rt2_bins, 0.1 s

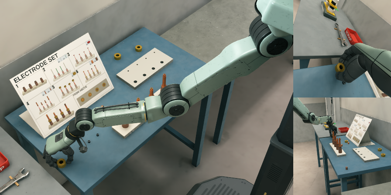R 598 552 24, 0 0 -100, 70 71 0, 38, tips 20 27 149, 31 83 150, 8 84 150, -14 48 80. Base. Camera -242 1038 1402, 42 -53 -74, -78 -63 0

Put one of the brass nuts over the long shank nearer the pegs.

0 128 128 127 128 128 128 192 128 130 128 128 127 128 128 127 128 128 128 128 128 128 128
